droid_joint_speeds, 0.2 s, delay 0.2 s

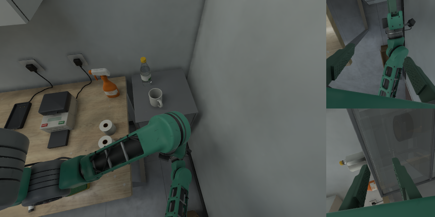R joints -39 -8 47 24 130 -36 149, 423 244 181, 41 90 -17, -7 -16 -98, 45. L joints -18 -60 90 87 74 -163 132, 307 132 397, 0 0 -100, 65 -76 0, 104. Torso joints 382. Base. Head 55 60. Camera 238 54 923, 29 41 -87, 82 -57 0

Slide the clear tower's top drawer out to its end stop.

[-0.08, 0.60, -0.50, -0.16, 0.20, 0.02, -0.20, 0.56, -0.01, 0.00, 0.00, 0.00, 0.00, 0.00, 0.00, 0.00, 0.000, 0.000, 0.000, 0.00, 0.00, 0.00]
